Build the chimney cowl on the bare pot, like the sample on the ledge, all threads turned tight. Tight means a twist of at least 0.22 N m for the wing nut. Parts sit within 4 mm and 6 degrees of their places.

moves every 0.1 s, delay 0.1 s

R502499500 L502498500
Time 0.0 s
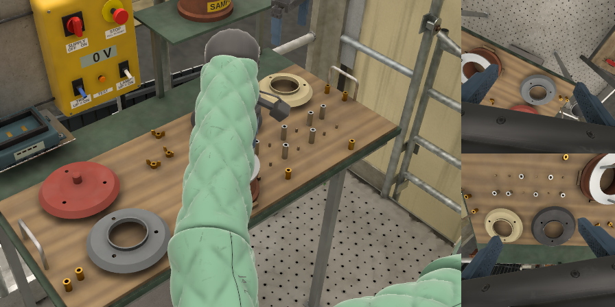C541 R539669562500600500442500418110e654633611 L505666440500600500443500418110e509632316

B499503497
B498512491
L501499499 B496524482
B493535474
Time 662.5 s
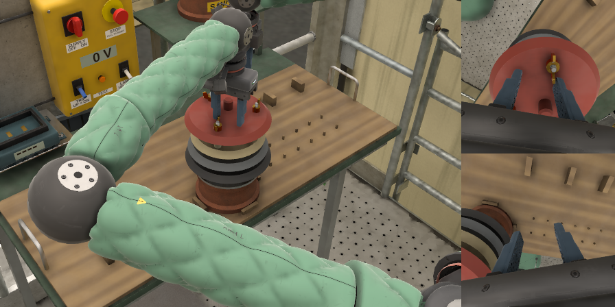C541 R512696559500600500543500590046e639626557 L504687498500600500409500542046e456631381

L485502491
L487504490
L493502493
hold
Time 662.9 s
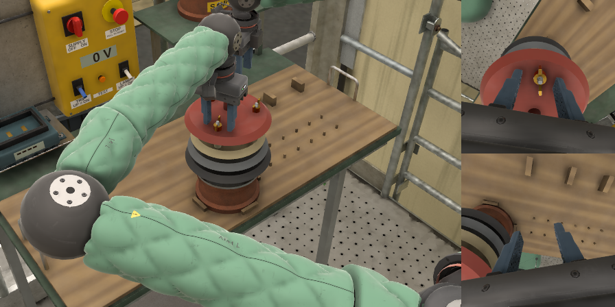C541 R512695559500600500543500590046e639626557 L498689495500600500409500542046e454633377

hold
L502498501500500500460
L502499500500500500460
L502499499500500500460
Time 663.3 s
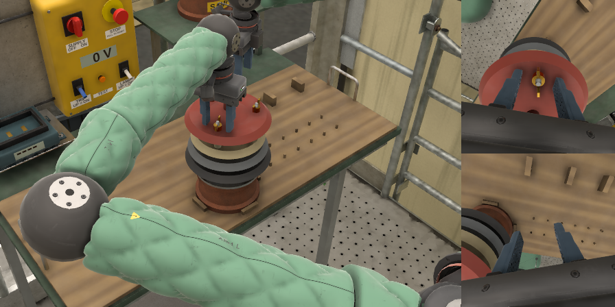C541 R512695559500600500543500590046e639626557 L498689495500600500409500542043e454633376

L501498499500500500468
L502498500
hold
L502498500500503500500
L502498500500522500500e500504507
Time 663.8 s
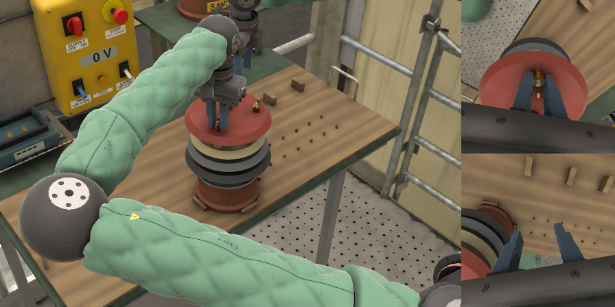C541 R512695559500600500543500590046e639626557 L498689495500600500409500542016e454634376

L502498500500542500500
L502498500500551500500e497513507
L502498500500553500500
L502498500500554500500e497514507
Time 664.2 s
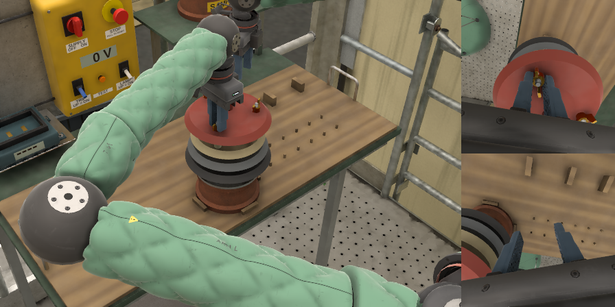C541 R512696559500600500543500590046e639626557 L498689495500600500441500581016e453636377

L501498500500555500500
L502498500500553500500e497514506
L501498500500553500500e498512507
L502498500500550500500
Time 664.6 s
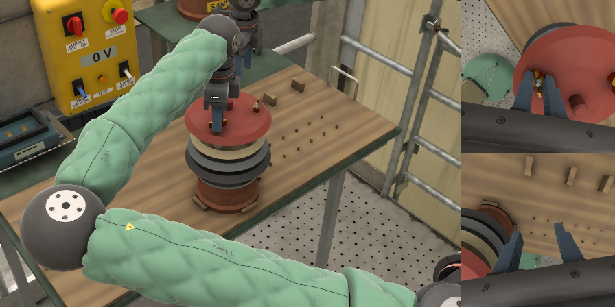C541 R512695559500600500543500590046e639626557 L498689495500600499516501599016e452641378

L502498500500545500500e498511506
L502498500501537499500
L502498500500527499500
L501498500500516500500
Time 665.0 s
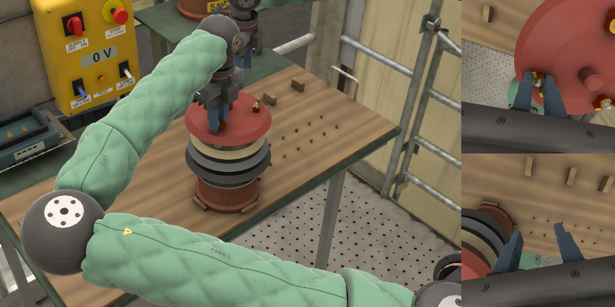C541 R512695559500600500543500590046e639626557 L498689495500600500572500569016e451644378

hold
hold
hold
L502498500500502500530
hold
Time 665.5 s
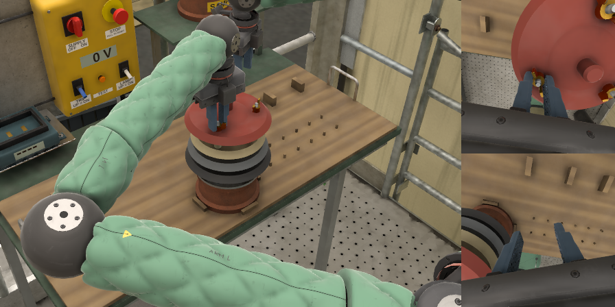C541 R512695559500600500543500590046e639626557 L498689495500600500580500560016e451645378

hold
hold
hold
hold
L501489500
